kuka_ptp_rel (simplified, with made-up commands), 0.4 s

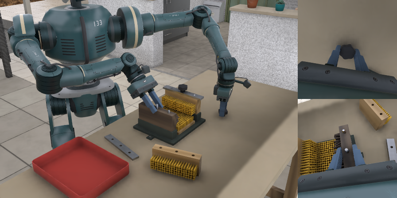R joints 77 -10 -95 99 -148 82 82, 390 204 114, 61 35 -71, 50 -86 1, 28. L joints -35 98 8 96 -85 62 55, 359 519 21, 0 -1 -100, 74 -67 0, 36. Torso joints 365. Base. Camera 1381 -186 674, -84 31 -44, 35 94 -1

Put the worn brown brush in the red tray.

R: PTP_REL {A1 0.00, A2 0.08, A3 -0.01, A4 0.14, A5 -0.05, A6 0.06, A7 0.05}
R: GRIP(0.0)
L: PTP_REL {A1 -0.38, A2 0.35, A3 0.17, A4 -0.01, A5 0.10, A6 -0.27, A7 0.12}
L: GRIP(56.0)
